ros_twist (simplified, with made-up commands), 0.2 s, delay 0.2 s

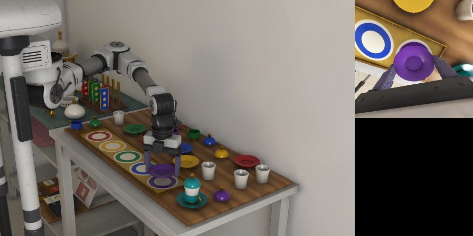R 529 -216 817, 0 0 -100, 57 -82 0, 88. Base. Camera -272 -1380 1555, 55 75 -37, 81 -59 1

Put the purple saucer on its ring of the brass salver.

twist: {linear: {x: 0.007, y: 0.004, z: -0.042}, angular: {x: 0.00, y: 0.00, z: 0.00}}
gripper: {position: 0.084}
cmd_vel: {linear: {x: 0.000, y: 0.000}, angular: {z: 0.00}}
